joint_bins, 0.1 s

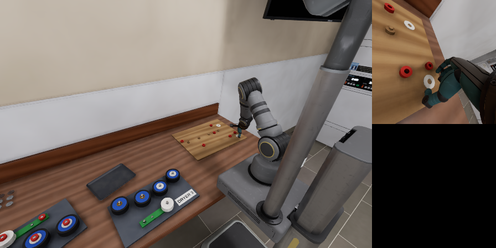R joints 5 43 -33 117 -33 -11 61, 423 -278 845, 0 0 -100, 63 -77 0, 31, tips 13 9 91, 13 69 92, 5 36 62. Torso joints 586. Base. Camera -183 633 1540, 69 -51 -51, -58 -81 3

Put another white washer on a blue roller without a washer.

127 128 127 128 127 128 129 98 128 128 128 128 128 128 128 128 128 127 128 128 128
